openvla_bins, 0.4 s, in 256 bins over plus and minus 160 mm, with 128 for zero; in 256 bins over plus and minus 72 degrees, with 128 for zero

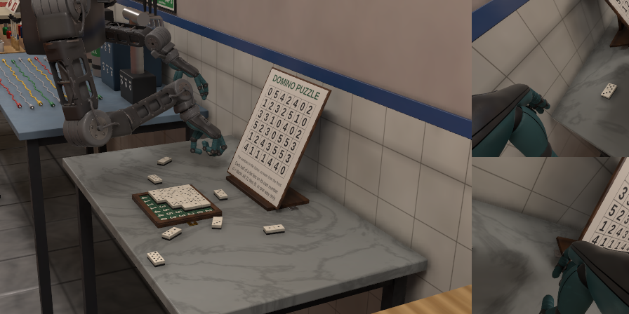R -91 -1 2091, -10 94 33, 98 15 -11, 18, tips 17 24 107, 17 70 107, 7 43 74, -10 40 66. L -170 -217 2372, -2 94 34, -100 -4 5, 96, tips 15 12 123, 21 -106 124, 4 -106 125, -13 -107 122. Camera 755, 2 -94 -34

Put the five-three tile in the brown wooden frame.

136 103 207 129 100 113 48 128 128 128 128 128 128 128 128 128 128 128 128 128 128 128 128 128 128 255 128 128 128 128 128 128 128 128 128 128 128 128
